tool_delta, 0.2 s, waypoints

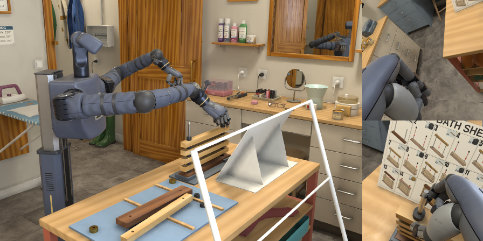R 195 500 1781, 25 90 37, 83 0 -56, 19, tips 15 24 124, 15 71 125, 6 44 72, -9 40 62, -22 39 56. L -29 413 2177, 3 100 -1, -99 3 17, 0, tips 21 -44 80, 17 -47 124, 6 -44 74, -10 -40 66, -22 -39 60. Base. Camera 687, 0 26 97, 100 0 0

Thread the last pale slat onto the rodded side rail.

R493500480500500500501t500500500i500499500m500500502r500500502l501499503 L500500500t500500500i499499500m500501501r500500500l500500500 B500500500
